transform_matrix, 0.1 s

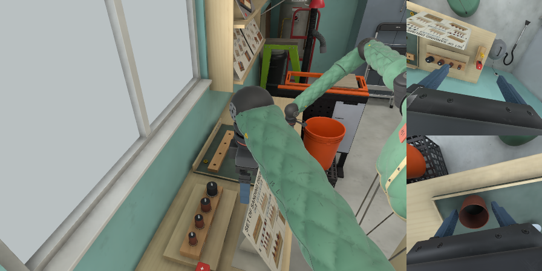R 463 -613 43, 0 0 -100, 5 100 0, 76. L 619 315 584, 0 0 -100, 0 100 0, 110. Base. Camera 581 770 1058, 25 -77 -59, -96 -26 -6
right matrix: -0.998 0.055 0.001 0.463 0.055 0.998 0.002 -0.613 -0.001 0.002 -1.000 0.043; gripper: 0.076
left matrix: -1.000 -0.001 -0.002 0.619 -0.001 1.000 0.002 0.315 0.002 0.002 -1.000 0.584; gripper: 0.110
base: 0.000 0.000 0.000

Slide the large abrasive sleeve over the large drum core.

right matrix: -0.999 0.055 -0.001 0.463 0.055 0.998 -0.006 -0.613 0.001 -0.006 -1.000 0.043; gripper: 0.051
left matrix: -1.000 -0.001 -0.002 0.619 -0.001 1.000 0.002 0.315 0.002 0.002 -1.000 0.585
